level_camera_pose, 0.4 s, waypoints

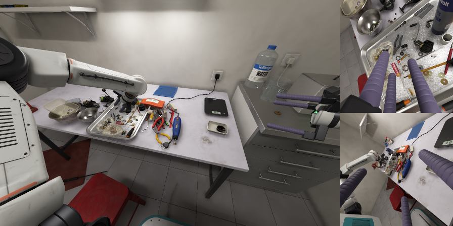R 391 260 327, -74 24 62, 66 13 74, 116. L -314 437 568, -64 73 23, 51 18 84, 44. Camera 1313, 0 65 76, 100 0 0
R598565332426524562566513574116 L422609392436573523551518584044

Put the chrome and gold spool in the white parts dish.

L393625384433570477510540591044
